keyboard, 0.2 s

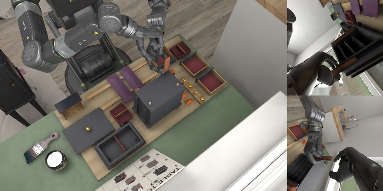R 46 766 527, 34 82 -46, 80 0 60, 20, tips 15 23 124, 15 71 125, 7 44 75, -10 41 66, -21 39 59. L 93 879 540, 60 4 -80, 80 0 60, 20, tips 15 -29 124, 24 -63 126, 6 -64 125, -10 -41 58, -21 -39 53. Base. Camera 1887, 1 90 43, 100 -1 0

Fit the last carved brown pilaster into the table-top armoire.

R> d28 f16 w15 x1 L> d1 f1 x15
